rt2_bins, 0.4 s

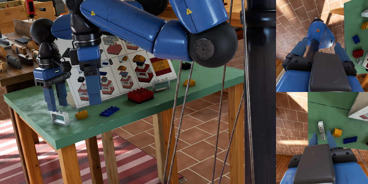R 471 163 63, 0 0 -100, -3 -100 0, 34. L 244 229 154, 0 0 -100, 64 -77 0, 94. Base. Camera -377 880 460, 57 -75 -34, -82 -57 -10

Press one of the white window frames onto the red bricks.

0 128 128 106 128 128 126 163 128 128 128 128 128 128 0 128 128 128
